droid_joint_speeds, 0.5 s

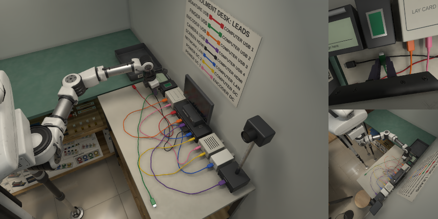R joints -64 94 87 74 -91 -84 -12, 829 280 35, 18 1 -98, 2 -100 0, 16. Torso joints 539. Base. Camera 444 -601 976, 30 59 -75, 89 -45 1

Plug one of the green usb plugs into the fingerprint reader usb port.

[0.00, -0.01, -0.01, -0.01, 0.01, 0.00, 0.05, 1.00, 0.000, 0.000, 0.000, 0.000]
